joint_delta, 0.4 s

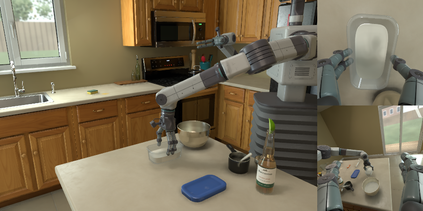R joints 33 53 -22 132 -97 37 -87, 422 -37 517, 50 86 -8, 85 -50 -17, 126, tips 0 -75 146, 12 74 147, -12 74 147. L joints 87 52 -118 61 -81 59 -40, 590 460 80, 8 7 -99, 67 -75 0, 81, tips 0 53 145, 12 -46 147, -12 -45 146. Torso joints 450. Camera 395 1434 553, 21 -94 -27, -98 -22 -2

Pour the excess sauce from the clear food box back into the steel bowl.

R498500500500501499498500 L532509486518505516504485t500484500i500512500m500511500 T501
